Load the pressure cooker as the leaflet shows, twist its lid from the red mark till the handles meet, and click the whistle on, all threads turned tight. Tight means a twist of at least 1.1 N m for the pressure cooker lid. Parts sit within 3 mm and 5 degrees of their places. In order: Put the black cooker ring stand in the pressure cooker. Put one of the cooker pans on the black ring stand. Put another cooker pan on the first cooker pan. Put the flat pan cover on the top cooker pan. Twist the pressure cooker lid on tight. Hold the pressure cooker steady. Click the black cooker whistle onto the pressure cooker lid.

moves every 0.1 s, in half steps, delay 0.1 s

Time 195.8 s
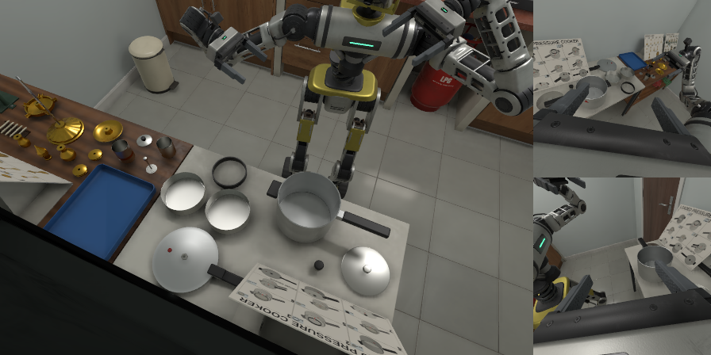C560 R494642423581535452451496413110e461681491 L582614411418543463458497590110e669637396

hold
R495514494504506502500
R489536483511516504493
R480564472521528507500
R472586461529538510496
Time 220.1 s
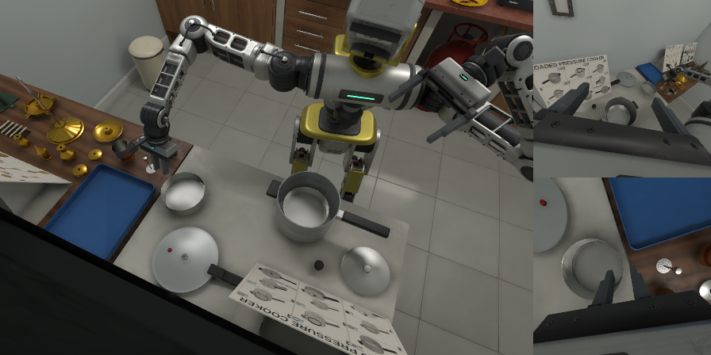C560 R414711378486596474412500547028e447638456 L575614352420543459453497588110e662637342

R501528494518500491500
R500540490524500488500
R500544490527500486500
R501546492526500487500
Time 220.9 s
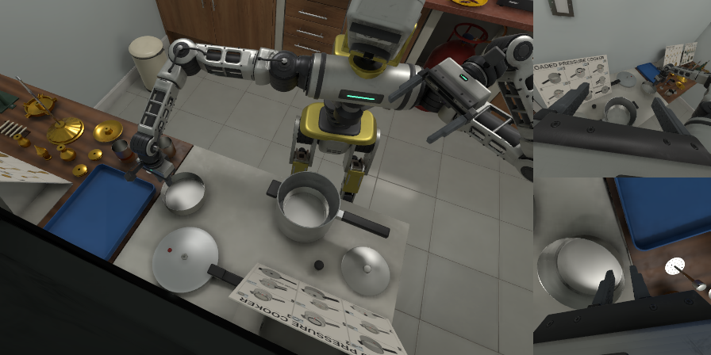C560 R414727375500600500412500547028e441644437 L575614352420543459453497588110e662637342

R500528500
R500516500
hold
R500500500
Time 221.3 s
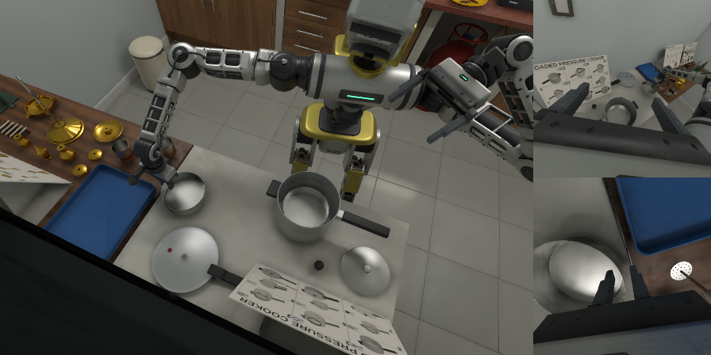C560 R414731375500600500412500547028e441645435 L575614352420543459453497588110e662637342

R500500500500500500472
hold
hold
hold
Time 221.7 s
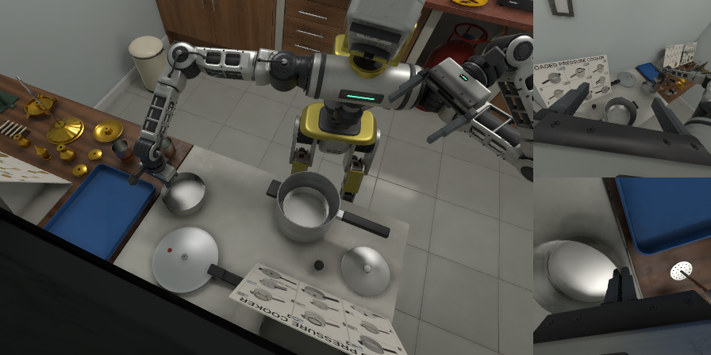C560 R414731376500600500412500547003e441645435 L575614352420543459453497588110e662637342

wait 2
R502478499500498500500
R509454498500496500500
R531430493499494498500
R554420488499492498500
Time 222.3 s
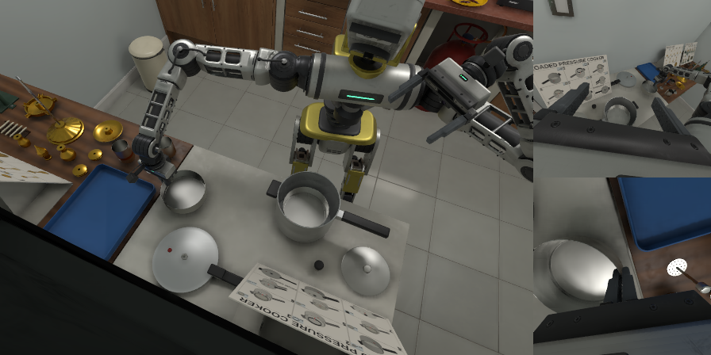C560 R415727375499600500411500545004e441644437 L574614352420543459453497588110e662637342

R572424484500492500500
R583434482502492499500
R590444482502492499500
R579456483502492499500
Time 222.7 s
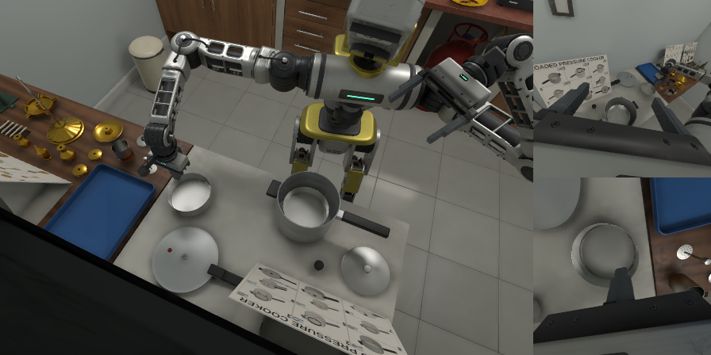C560 R429711372499600499408500540000e442641442 L575614352420543459453497588110e662637342

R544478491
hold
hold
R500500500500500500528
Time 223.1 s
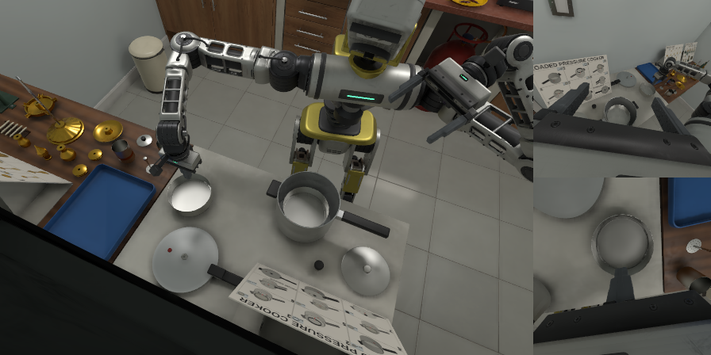C560 R439705370499600500407500537000e442641442 L575614352420543459453497588110e662637342

hold
hold
hold
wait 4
R485512504
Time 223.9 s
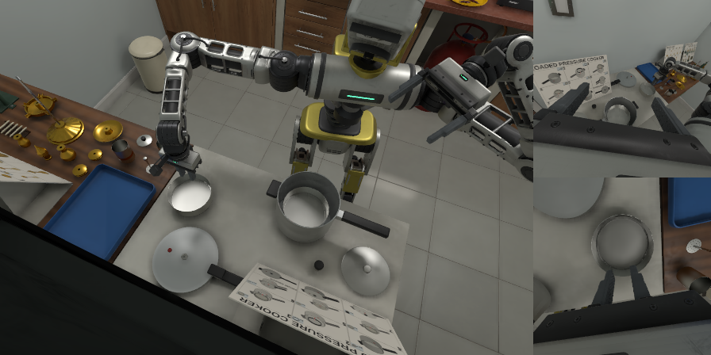C560 R439705370499600500407500537028e442641442 L575614352420543459453497588110e662637342

R469528507
R455542508500502500500
R448548508
R443550509500502500500
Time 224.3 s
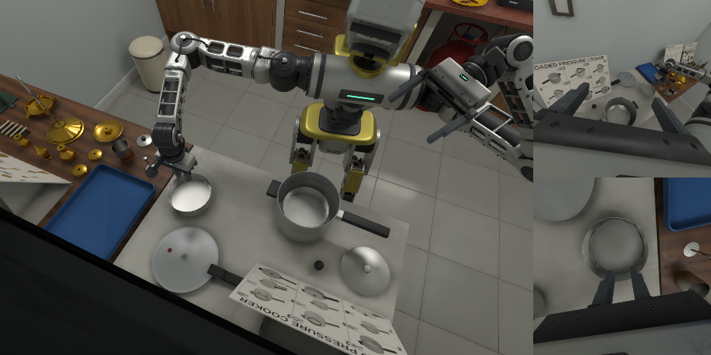C560 R435709371500600500407500537028e442641441 L575614352420543459453497588110e662637342

R445552511
R453550509
R464546506
R478540502
